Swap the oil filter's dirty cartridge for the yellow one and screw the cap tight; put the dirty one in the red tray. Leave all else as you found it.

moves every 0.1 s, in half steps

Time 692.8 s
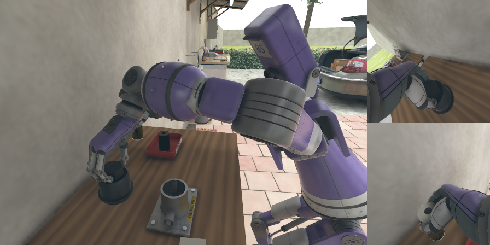C524 R437604478428563470461499592047t516514624i521575625m504578625r487576621e551573493 L453574347500600500566500575042t515481624i521425625m504424626r487430622e531528320

R540424424499468498500t500528494
R540424422501468498500
R541432419502466499500
R542442415500466500500t499527495
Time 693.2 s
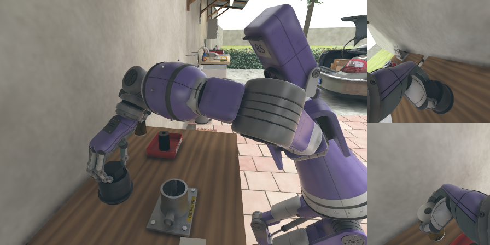C524 R445589461437564455441499581048t516513624i521575625m504578625r487576621e555565499 L453574347500600500566500575042t515481624i521425625m504424626r487430622e531528320

R547454409499464498500i499486497m500491498
R546470407499462498500e509478508
R549480403500460500500e506484505
R548494401500460500500e499494498
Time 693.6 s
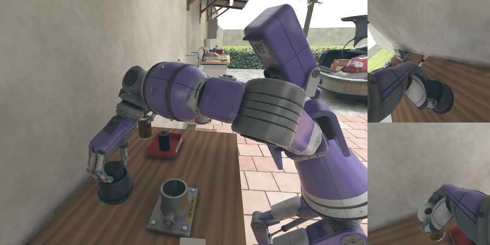C524 R455583440452564440422499562048t515513624i520575625m503578625r487576621e557560501 L453574347500600500566500575042t515481624i521425625m504424626r487430622e531528320

R549498398500460500500t500529494i500485497m501490498e496494493
R549502398499460498500e493498490
R549502403499460498500e489498484
R549502403502460499500
